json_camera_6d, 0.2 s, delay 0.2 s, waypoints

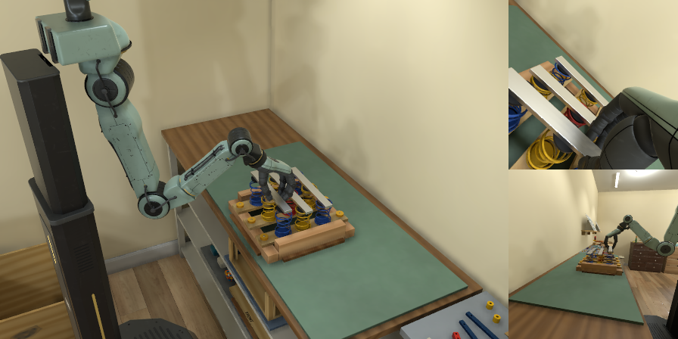R 71 83 1642, 6 89 45, 88 -26 40, 22, tips 20 35 149, 27 76 150, 5 75 150, -17 73 145. Camera 1112, -1 -85 -52
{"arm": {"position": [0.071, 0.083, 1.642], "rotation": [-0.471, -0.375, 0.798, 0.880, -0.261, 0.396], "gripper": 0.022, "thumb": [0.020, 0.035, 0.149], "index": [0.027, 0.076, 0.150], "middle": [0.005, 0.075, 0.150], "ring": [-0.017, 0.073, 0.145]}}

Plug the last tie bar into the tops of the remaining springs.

{"arm": {"position": [0.071, 0.085, 1.644], "rotation": [-0.460, -0.375, 0.805, 0.886, -0.256, 0.387], "gripper": 0.008, "thumb": [0.020, 0.065, 0.138], "index": [0.026, 0.058, 0.144], "middle": [0.006, 0.067, 0.146], "ring": [-0.016, 0.069, 0.144]}}
